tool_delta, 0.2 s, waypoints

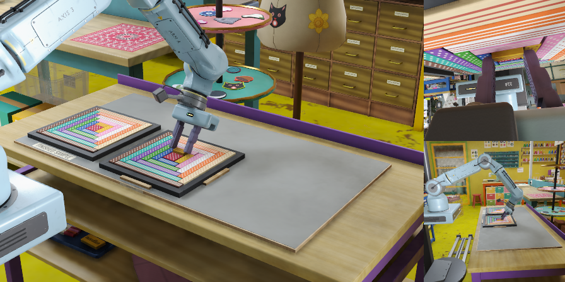R -85 594 1306, -36 82 -44, 78 1 -62, 32. Base. Camera 1352, 0 41 91, 100 1 0

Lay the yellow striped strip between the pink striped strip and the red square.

R500498500499500500509 B500500500
